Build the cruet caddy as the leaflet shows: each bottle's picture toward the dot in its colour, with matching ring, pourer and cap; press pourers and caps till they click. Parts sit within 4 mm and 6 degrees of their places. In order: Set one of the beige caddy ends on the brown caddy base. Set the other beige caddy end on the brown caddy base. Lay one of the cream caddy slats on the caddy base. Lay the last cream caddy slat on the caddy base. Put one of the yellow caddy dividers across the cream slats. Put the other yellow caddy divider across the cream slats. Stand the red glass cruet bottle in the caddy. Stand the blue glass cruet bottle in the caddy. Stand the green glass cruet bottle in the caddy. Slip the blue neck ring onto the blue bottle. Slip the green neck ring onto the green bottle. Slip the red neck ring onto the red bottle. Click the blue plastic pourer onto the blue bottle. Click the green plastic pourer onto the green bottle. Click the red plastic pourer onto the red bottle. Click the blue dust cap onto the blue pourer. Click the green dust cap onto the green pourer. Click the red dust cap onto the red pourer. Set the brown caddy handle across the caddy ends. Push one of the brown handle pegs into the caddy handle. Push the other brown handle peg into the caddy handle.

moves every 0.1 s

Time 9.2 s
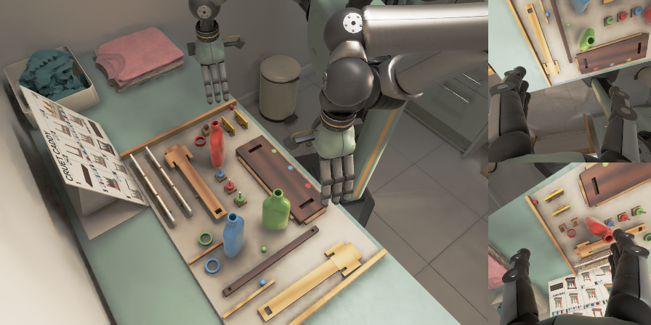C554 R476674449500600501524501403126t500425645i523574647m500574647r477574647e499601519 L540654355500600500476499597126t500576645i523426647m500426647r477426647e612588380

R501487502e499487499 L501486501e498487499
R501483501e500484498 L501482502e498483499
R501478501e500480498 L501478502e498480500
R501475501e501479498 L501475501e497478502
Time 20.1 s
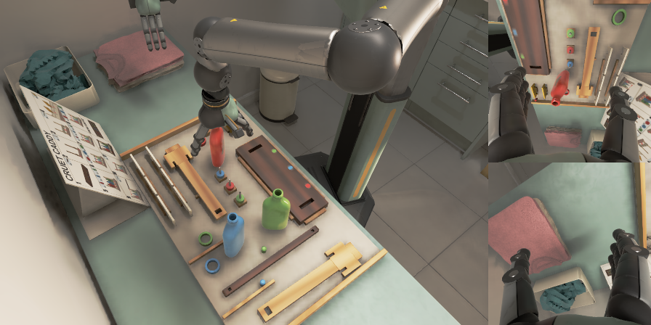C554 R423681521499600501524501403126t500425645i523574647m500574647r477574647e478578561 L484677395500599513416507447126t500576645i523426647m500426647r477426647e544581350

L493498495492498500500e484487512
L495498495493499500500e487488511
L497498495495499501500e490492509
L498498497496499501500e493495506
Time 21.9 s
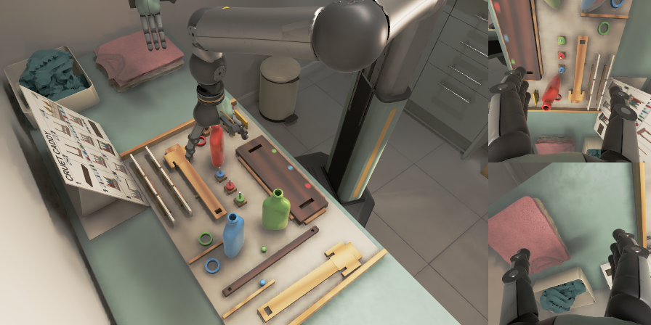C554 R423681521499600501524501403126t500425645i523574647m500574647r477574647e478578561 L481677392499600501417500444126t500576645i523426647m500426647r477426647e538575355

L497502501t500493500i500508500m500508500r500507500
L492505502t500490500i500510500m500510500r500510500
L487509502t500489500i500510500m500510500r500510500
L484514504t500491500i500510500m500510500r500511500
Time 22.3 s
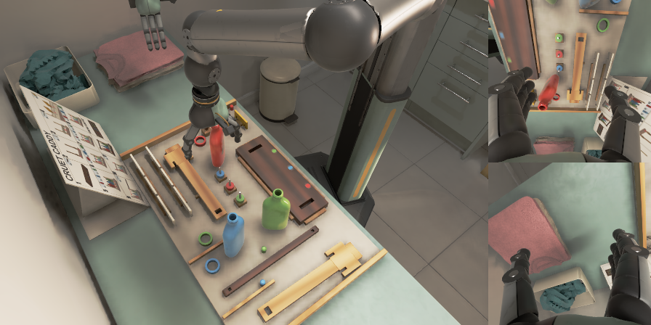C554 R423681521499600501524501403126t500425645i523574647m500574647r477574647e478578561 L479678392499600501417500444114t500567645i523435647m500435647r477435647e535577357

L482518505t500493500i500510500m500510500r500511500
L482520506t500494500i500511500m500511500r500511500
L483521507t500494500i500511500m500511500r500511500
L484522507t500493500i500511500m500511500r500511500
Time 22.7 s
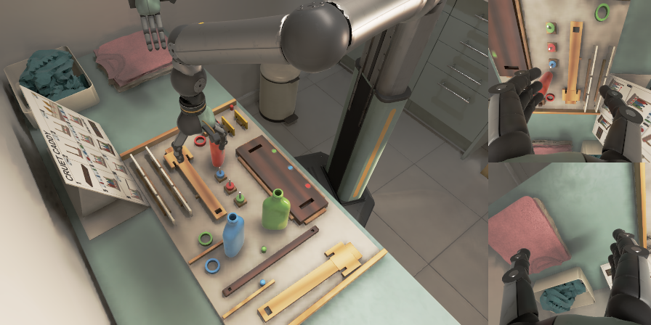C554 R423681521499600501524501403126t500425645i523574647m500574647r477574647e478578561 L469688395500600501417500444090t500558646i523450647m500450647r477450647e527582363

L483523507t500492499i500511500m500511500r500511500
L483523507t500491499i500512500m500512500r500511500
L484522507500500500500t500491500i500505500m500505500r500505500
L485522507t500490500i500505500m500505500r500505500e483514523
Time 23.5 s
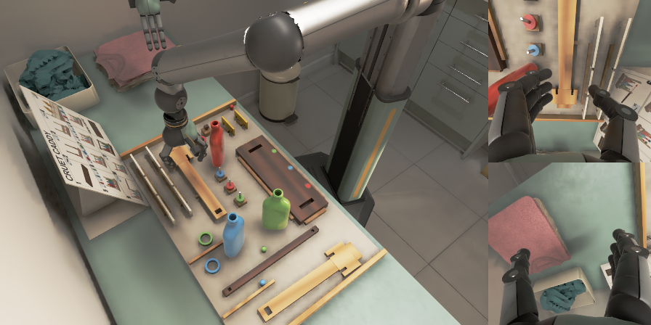C554 R423681521499600501524501403126t500425645i523574647m500574647r477574647e478578561 L456708403500600500417500444057t500539645i523465647m500465647r477465647e515595379

L501516515t500498500i500501500m500501500r500500499
L502513511t500499501i500498501m500498501r500497501
L502511507t500503501
L502508503
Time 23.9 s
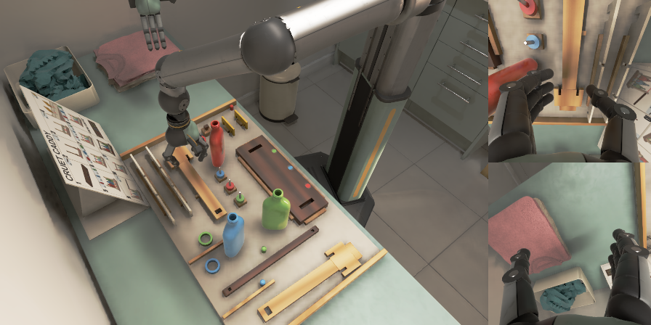C554 R423681521499600501524501403126t500425645i523574647m500574647r477574647e478578561 L456715407500600500417500444052t500536645i523466647m500466647r477465647e513600383

L502504501i500499500m500499500
L501501500
hold
hold
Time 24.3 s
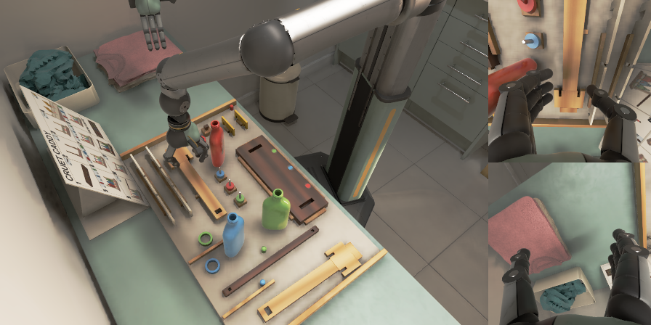C554 R423681521499600501524501403126t500425645i523574647m500574647r477574647e478578561 L456717408500600500417500444054t500537645i523465647m500465647r477465647e513601383

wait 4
L501498499
hold
hold
L502500500i500501500m500501500r500501500
L502504499501499500500t500496500i500504500m500504500r500504500
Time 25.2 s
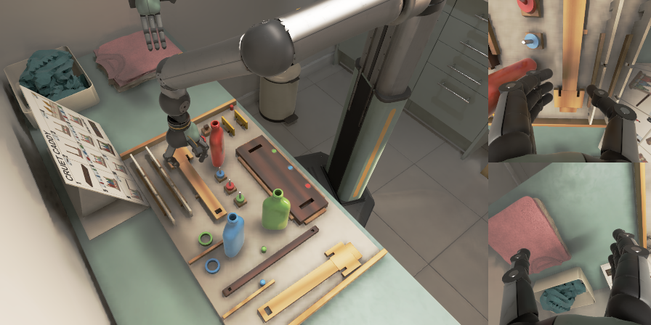C554 R423681521499600501524501403126t500425645i523574647m500574647r477574647e478578561 L456716408500600500417500444054t500537645i523465647m500465647r477465647e513601383

L502510498t500497500i500502500m500502500r500502500
L501519498501499501500t500489498i500506499m500506499r500506499
L501526499501499501500t500498500i500502500m500502500r500503500
L501527499t500495499i500504499m500504499r500504499
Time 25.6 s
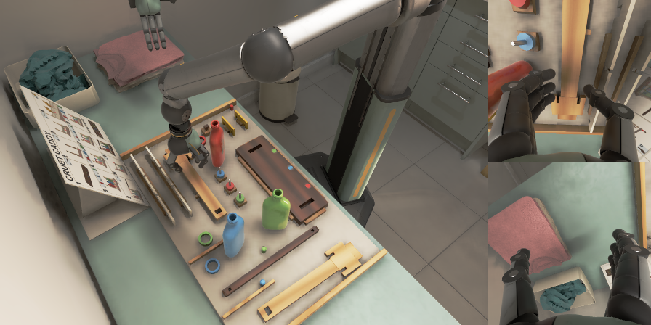C554 R423681521499600501524501403126t500425645i523574647m500574647r477574647e478578561 L456724407499600502418500443043t500530644i523470646m500470646r477469647e513607385

L501524499t500500501i500501500m500501500r500501500
L501516500t500496500i500504500m500504500r500504500
L502508500t500493500i500507500m500507500r500507500
L501502500t500496500i500504500m500504500r500505500
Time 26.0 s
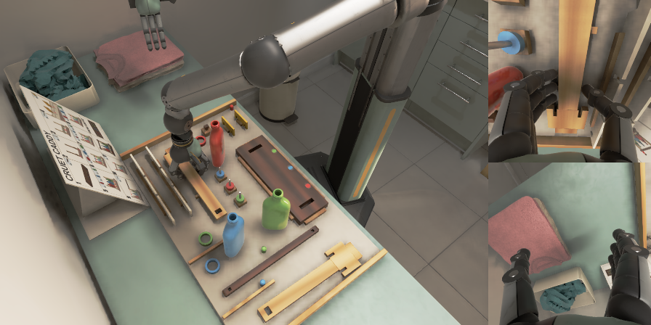C554 R423681521499600501524501403126t500425645i523574647m500574647r477574647e478578561 L456732407499600502418500443039t500529645i523472646m500472646r477472646e513612388

Lt500496500i500505500m500505500r500505500
Lt500499500i500501500m500501500r500500501
Lt500491498i500504499m500504499r500504499
Lt500482494i500508497m500508497r500508497
L501499500t500477491i500512497m500512497r500512496
L502494500i500512497m500512497
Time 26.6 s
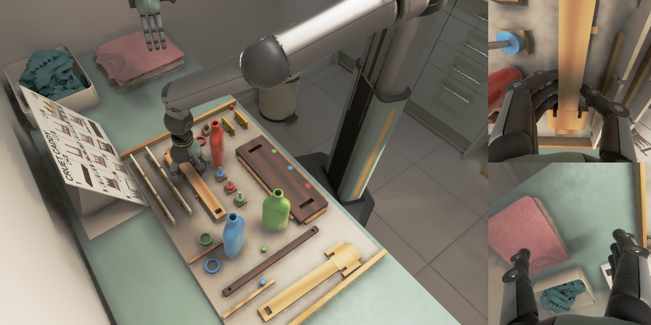C554 R423681521499600501524501403126t500425645i523574647m500574647r477574647e478578561 L456732407499600502418500443031t500525644i523476646m500476646r477476646e513613388

L502489500t500478492i500513497m500513497r500512497
L502482499
L502478498
L502480498
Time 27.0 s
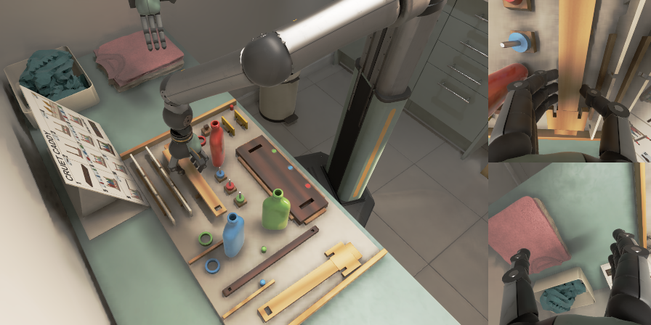C554 R423681521499600501524501403126t500425645i523574647m500574647r477574647e478578561 L456726407499600502418500443030t500524644i523476647m500476647r477476646e513608385

L501486500
L501493500
L501496500
hold
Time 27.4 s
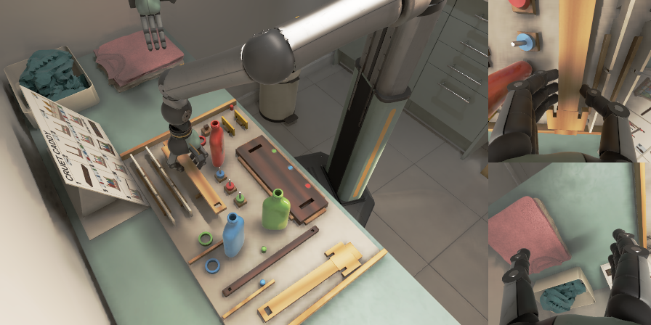C554 R423681521499600501524501403126t500425645i523574647m500574647r477574647e478578561 L456722407499600502418500443030t500524644i523476647m500476647r477476646e514606384

hold
L502493499501498500500
L502485499502496501500
L502473499503494502500e504484487
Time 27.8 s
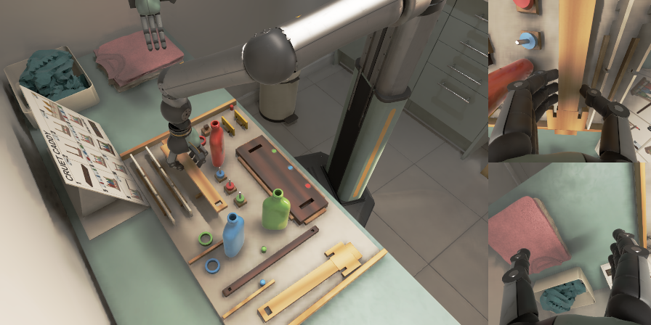C554 R423681521499600501524501403126t500425645i523574647m500574647r477574647e478578561 L456719406498600503420500440030t500524644i523476647m500476647r477476646e515604381

L503463499503491502500
L502454498505488503500
L503451498506486503500
L505453497508484503500
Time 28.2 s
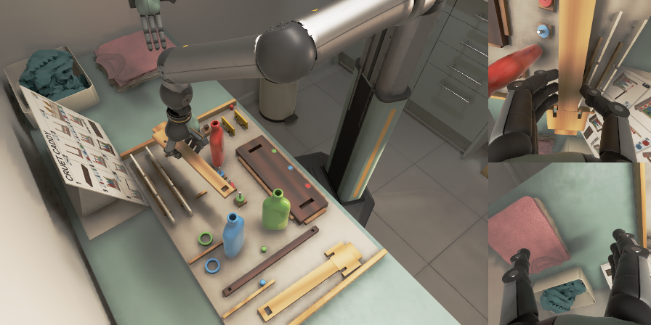C554 R423681521499600501524501403126t500425645i523574647m500574647r477574647e478578561 L457701406493599509431502427030t500524644i523476647m500476647r477476646e521594370

L508461498510481503500
L511472497512478503500
L512480497514476503500
L515485497516474501500e532505473
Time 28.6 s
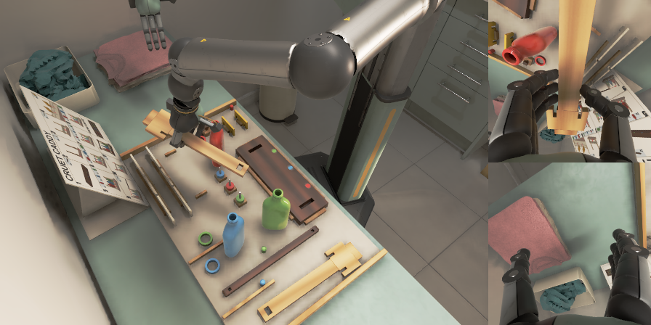C554 R423681521499600501524501403126t500425645i523574647m500574647r477574647e478578561 L460688405483596522458514410030t500524644i523476647m500476647r477476646e534592356

L516488498517473500500
L515489499518474500500
L516491500519475499500
L517492502520475498500
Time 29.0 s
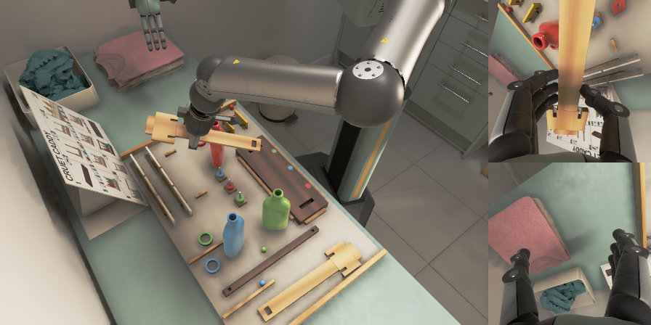C554 R423681521499600501524501403126t500425645i523574647m500574647r477574647e478578561 L465683404473589536491535407030t500524644i523476647m500476647r477476646e550596346

L518496505521476497500
L519500508521477495500
L520502511522478494500
L520503513523478494500
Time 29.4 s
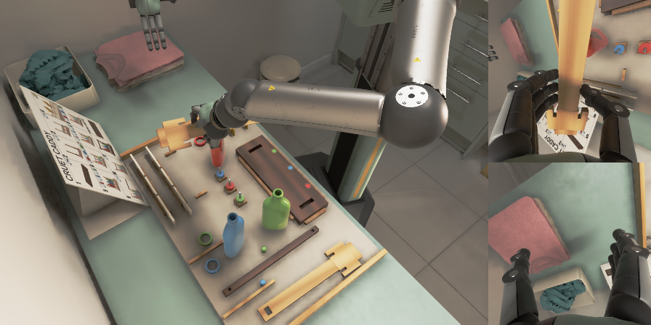C554 R423681520499600501524501403126t500425645i523574647m500574647r477574647e478578560 L473682407462578550526561425030t500524644i523476647m500477647r477476646e566602340

L520504514524479493500
L520505514524481492500
L521505514525482491500
L520505514526483491500
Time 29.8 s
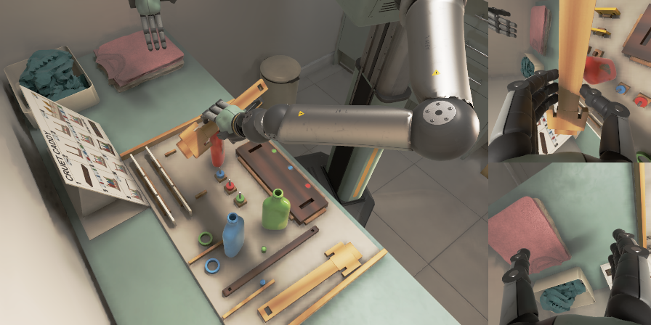C554 R423681521499600501524501403126t500425645i523574647m500574647r477574647e478578560 L481684413453562562552577463030t500524644i523476647m500477647r477477646e579606338

L520505513526484490500
L520505513526486489500e511508500
L520505514527487488500
L519504515528488488500
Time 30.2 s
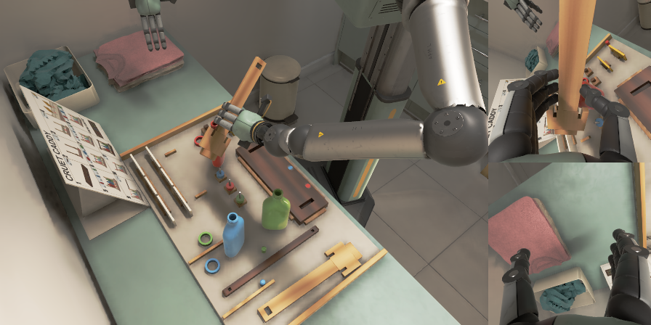C554 R423681520499600501524501403126t500425645i523574647m500574647r477574647e478579560 L490686418446544572568573507030t500525644i523476647m500477647r477477646e585610338

L520505515528490487500
L523506514528491487500
L525506513528492487500
L525508513528494486500
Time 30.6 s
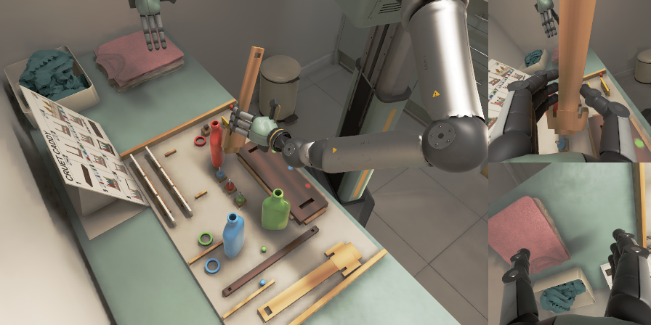C554 R423681520499600501524501403126t500425645i523574647m500574647r477574647e478578560 L499688424441523577577547544030t500524644i523476647m500477647r477477646e588617340

L523510512527496487500
L519512508525497488500
L514511506520498490500e497523510
L508509504514499493500
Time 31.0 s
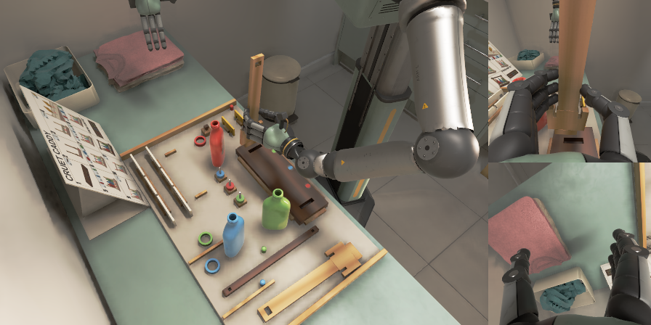C554 R423681521499600501524501403126t500425645i523574647m500574647r477574647e478578560 L509693428439503579579508560030t500524644i523476647m500477647r477477646e589627344

L503507502509500496500
hold
L500500501501500500500
hold
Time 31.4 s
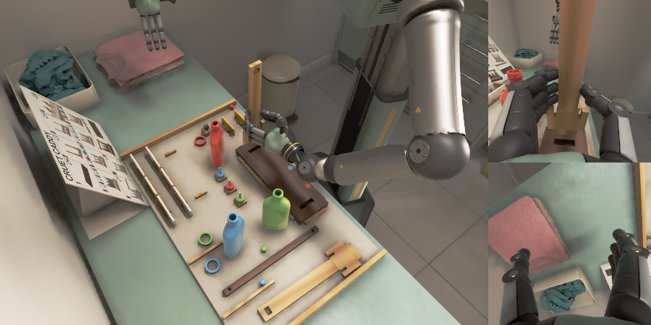C554 R423681520499600501524501403126t500425645i523574647m500574647r477574647e478578560 L509695429439498580580500561030t500524644i523476647m500477647r477477646e589631346

hold
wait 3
L500500501
hold
hold
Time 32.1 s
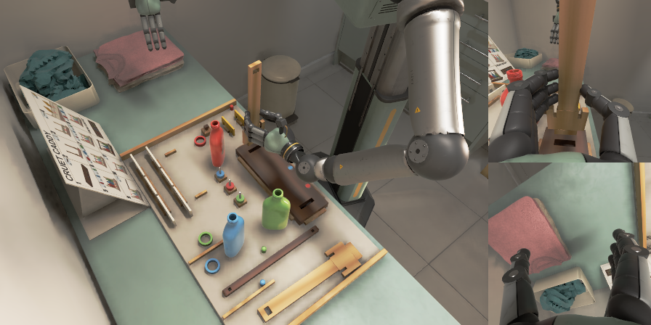C554 R423681521499600501524501403126t500425645i523574647m500574647r477574647e478578560 L509695429439498580580500561030t500524644i523476647m500477647r477477646e588631346

L501499501
hold
L502500500
L503501498499501500500
L504501497
L504501497499502500500
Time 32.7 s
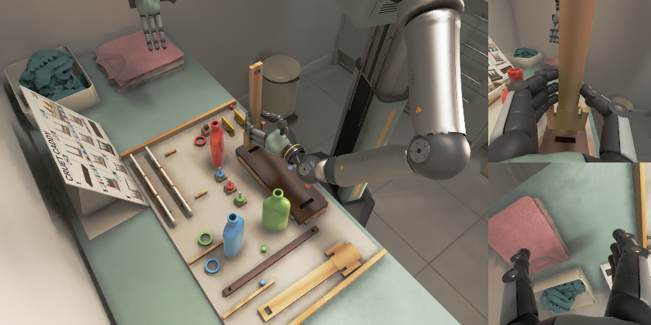C554 R423681521499600501524501403126t500425645i523574647m500574647r477574647e478578560 L510696428440499580580500560030t500524644i523476647m500477647r477477646e589630346

L503503498499502500500
L502504499
L501504501
L501504502
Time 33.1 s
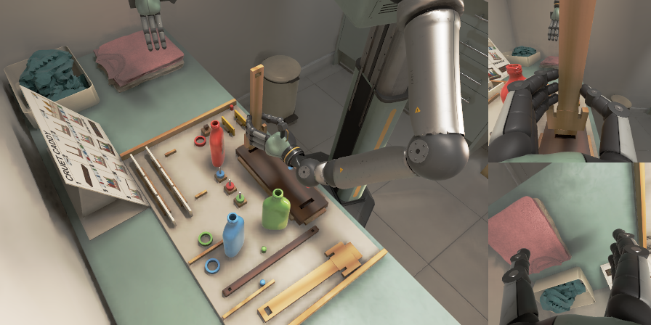C554 R423681520499600501524501403126t500425645i523574647m500574647r477574647e478578560 L510698427441500581581501559030t500524644i523476647m500477647r477477646e588631346

L501504501
L501504500
L501504501
L500504501
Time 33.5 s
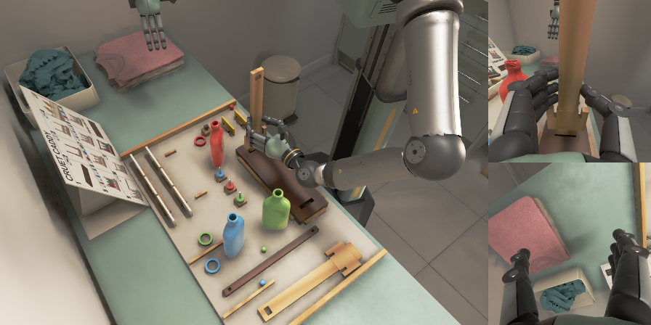C554 R423681520499600501524501403126t500425645i523574647m500574647r477574647e478578560 L510700427442500581581501558030t500524644i523476647m500477647r477477646e588632347

L500504501
L501505501
L501505501
L500504500
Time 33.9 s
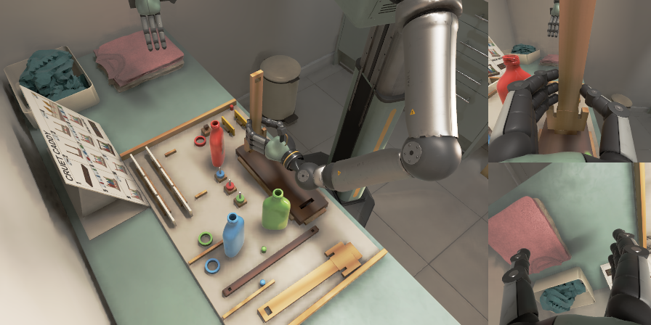C554 R423681521499600501524501403126t500425645i523574647m500574647r477574647e478578560 L510703427442500581581501558030t500524644i523476647m500477647r477477646e587634348

L500503500
hold
L501499501
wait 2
L501500501t500489497i500507498m500507498r500506498
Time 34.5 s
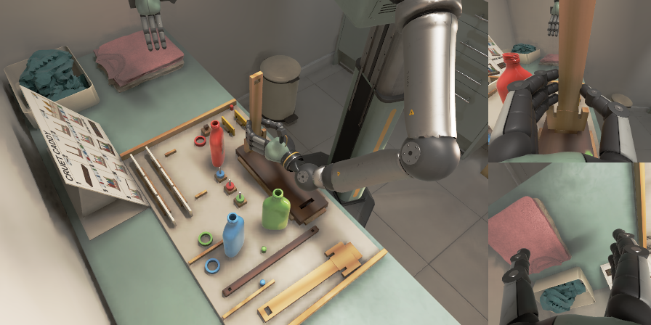C554 R423681521499600501524501403126t500425645i523574647m500574647r477574647e478578560 L510703427441500581581501559030t500524644i523476647m500477647r477477646e587635348

Lt500501500i500501500m500501500r500501500
Li500499500m500499500r500499500
hold
Lt500500499i500499500m500499500r500499500
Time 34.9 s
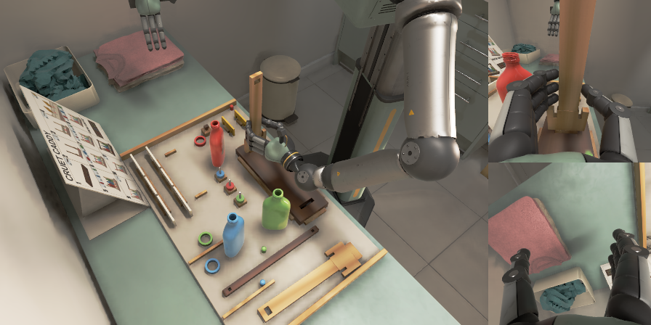C554 R423681521499600501524501403126t500425645i523574647m500574647r477574647e478578560 L510704427441500581581501559034t500527645i523475647m500475647r477475647e587635348

Li500499500m500499500r500499500
Lt500504500i500495500m500495500r500495500
L501499500t500507500i500494500m500494500r500494500
L503500497
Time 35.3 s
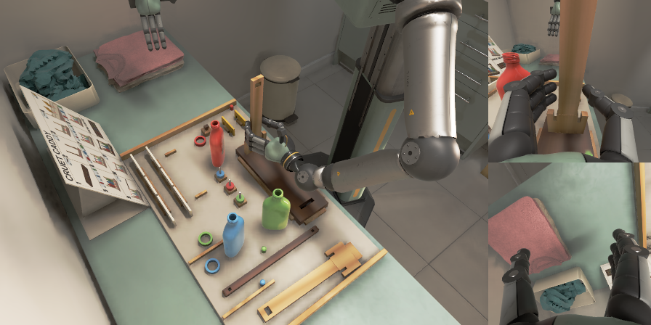C554 R423681521499600501524501403126t500425645i523574647m500574647r477574647e478578560 L510703427442500581581501558043t500531644i523470647m500470647r477471647e587635348

L506500494t500504501
L510498488
L513497484
L519496483
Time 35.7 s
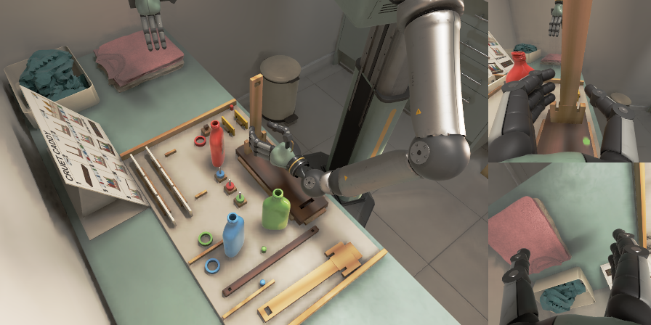C554 R423681521499600501524501403126t500425645i523574647m500574647r477574647e478578560 L515703421442500581581501558047t500534645i523469647m500469647r477469647e590632347

L524496487t500499500
L527498495
L526500504e506496498
L523502510e503500500
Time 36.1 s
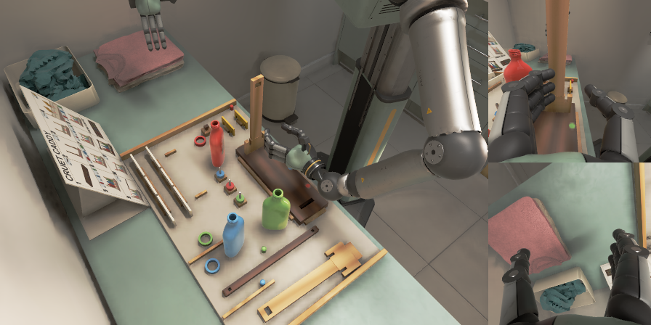C554 R423681520499600501524501403126t500425645i523574647m500574647r477574647e478579560 L526702420442500581581501558047t500533645i523469647m500469647r477469647e595629345

L518503512e503503502
L513503509e502503502
L508502504
hold
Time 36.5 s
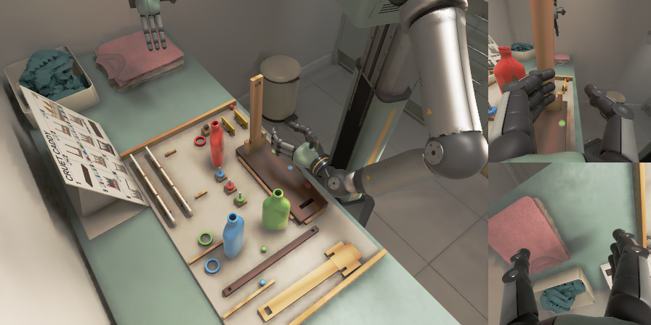C554 R423681521499600501524501403126t500425645i523574647m500574647r477574647e478579560 L531704423442500581581501558047t500533645i523469647m500469647r477469647e596630346

hold
L501499501
hold
hold
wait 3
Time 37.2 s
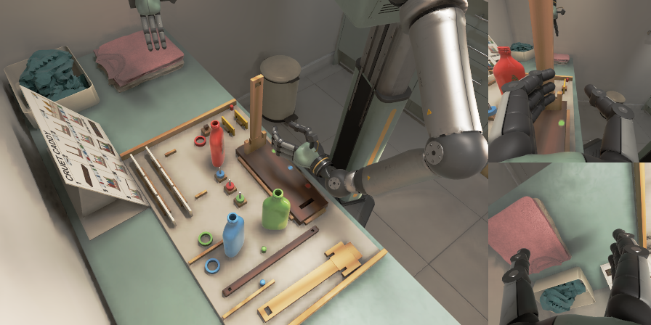C554 R423681520499600501524501403126t500425645i523574647m500574647r477574647e478579560 L531704423442500581581501558047t500533645i523469647m500469647r477469647e596630346

B500500503
B500502511
B499504523
B499505535
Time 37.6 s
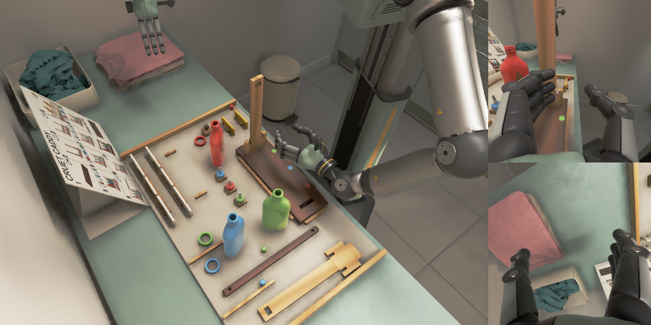C554 R422681514499600501527501404126t500425645i523574647m500574647r477574647e476579556 L533704420439500579579501561047t500533645i523469647m500469647r477469647e601630345

B498507547
B498509557
B498510563
B497510570
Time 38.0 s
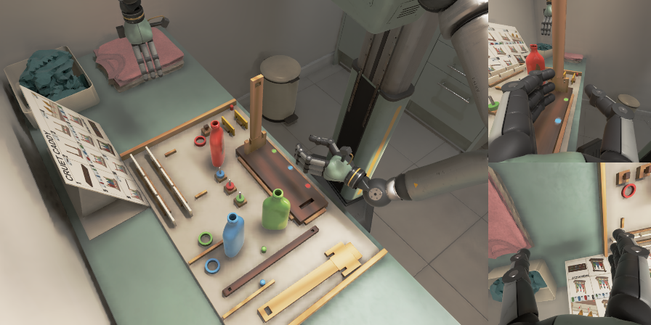C554 R421681482499600501543501410126t500425645i523574647m500574647r477574647e468578532 L546704408427500568568501573047t500533645i523469647m500469647r477469647e626630345

B497511574
B497511576
B497512577
B497511573
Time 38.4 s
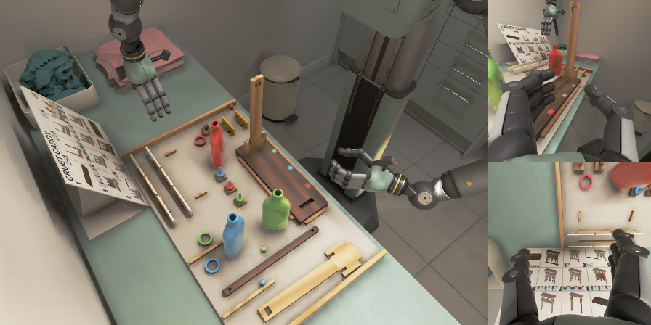C554 R431681433499600500564501424126t500425645i523574647m500574647r477574647e463578498 L571704393412500547547501588047t500533645i523469647m500469647r477469647e660630352

L500499501 B497510569
B498510563
B498509554
B498507545
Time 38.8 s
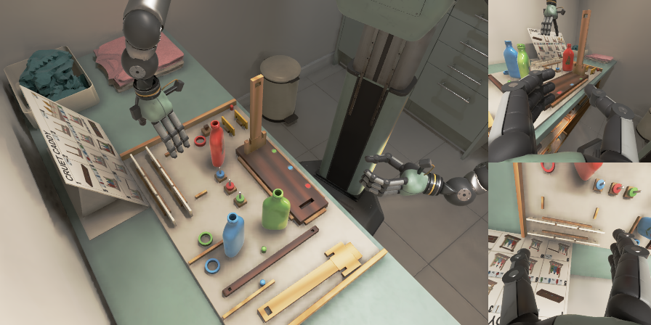C554 R445681401499600500577501437126t500425645i523574647m500574647r477574647e465578469 L590704387405500530530501595047t500533645i523469647m500469647r477469647e686630364

B499505535
B500503524
B500501510
hold
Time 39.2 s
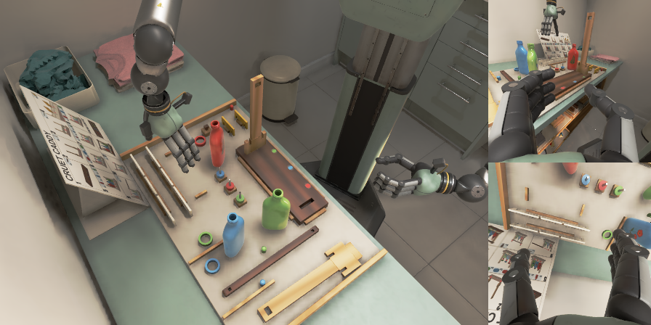C554 R451681391499600500581501441126t500425645i523574647m500574647r477574647e467579457 L596704386403500524524501597047t500533645i523469647m500469647r477469647e696630370

hold
hold
hold
hold
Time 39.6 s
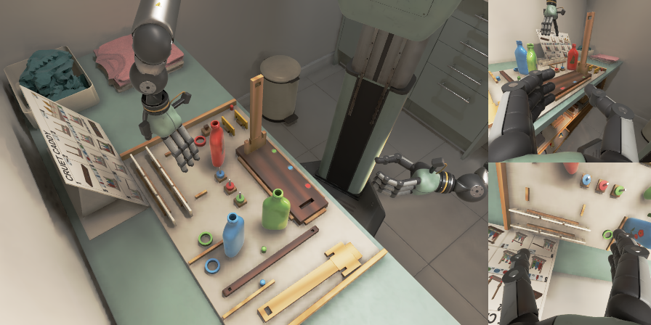C554 R450681392499600500581501441126t500425645i523574647m500574647r477574647e467579458 L596704386403500525525501597047t500533645i523469647m500469647r477469647e696630370

hold
hold
hold
L498499500496500500500t500502500i500497500m500497500r500497500
L497500497490500500500t500503500i500496500m500496500r500496500
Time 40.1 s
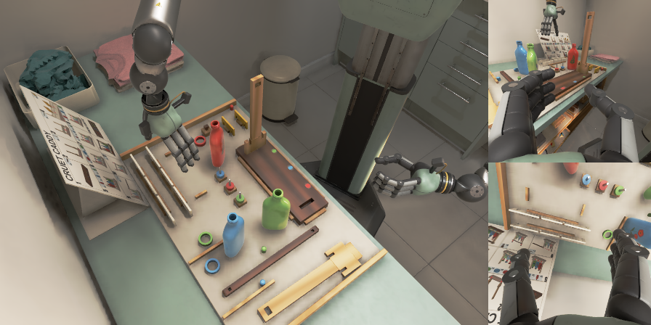C554 R450681392499600500581501441126t500425645i523574647m500574647r477574647e467579458 L595704386403501524524503597047t500533645i523468647m500468647r477468647e695629369

L495500494483501499500
L492500492477501499500
L490500489471502499500
L488501488467504499500t500501500
